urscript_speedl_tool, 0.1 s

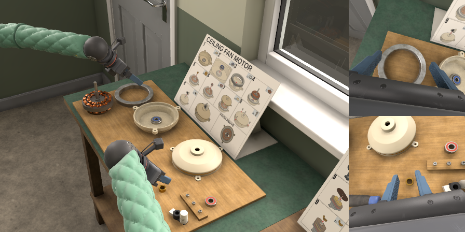R -40 864 861, 48 77 42, 66 -1 -75, 37. L -170 822 1380, 55 76 35, 54 0 -84, 110. Base. Camera 936, 0 60 80, 100 0 0

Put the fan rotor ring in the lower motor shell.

speedl(in_tool([0.000, 0.000, 0.000, 0.00, 0.00, 0.00]), a=5) # right
rq_move(169) # right
speedl(in_tool([-0.032, 0.001, 0.039, 0.00, 0.00, 0.00]), a=5) # left
rq_move(58) # left
set_base([0.000, 0.000, 0.00])
